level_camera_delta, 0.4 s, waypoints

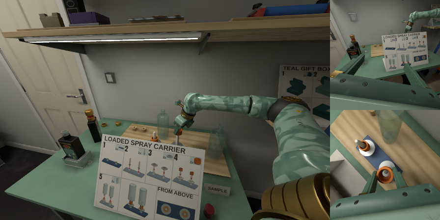R 75 387 495, -26 94 24, 69 1 73, 41. L -386 287 43, 40 22 89, 86 25 -45, 110. Base. Head -36 28. Camera 573, 0 46 89, 100 0 0

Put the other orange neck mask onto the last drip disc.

R498538500501500501492 L501500500 B500500500
